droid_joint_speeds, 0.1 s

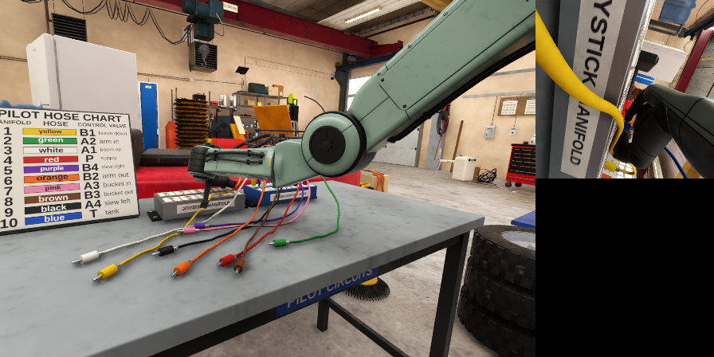R joints -9 41 45 -73 -49 8, 869 -73 921, 20 -90 -38, 98 19 6, 12, tips 22 34 129, 23 78 131, 8 52 89, -13 48 80. Torso joints 650. Camera 133 435 1100, 71 -68 -18, -69 -73 4

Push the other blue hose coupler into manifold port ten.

[-0.07, -0.02, 0.12, 0.07, -0.10, -0.10, 0.90, -0.002, 0.008, -0.010, 0.000, 0.000, 0.000, 0.000, 0.000, 0.000, 0.000, 0.000, 0.000, 0.000]
